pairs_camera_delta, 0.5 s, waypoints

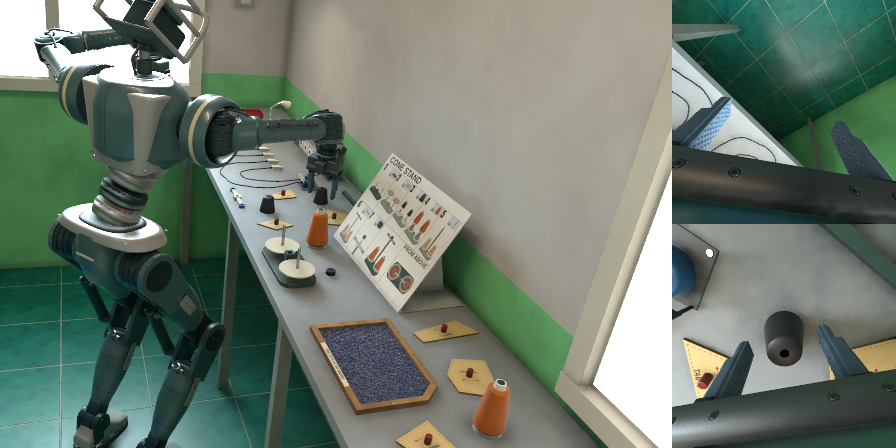R -48 -105 2186, -13 90 41, 91 28 -32, 72. L -606 -429 2200, -9 87 48, -86 -31 40, 110. Base. Camera 861, 13 -90 -42

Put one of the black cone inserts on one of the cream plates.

R: position x=-1 y=+8 z=+4 rotation rx=+0.1 ry=+0.0 rz=+0.0 | L: position x=+0 y=+0 z=+0 | base forward=+0 left=+0 turn_left=+0.0
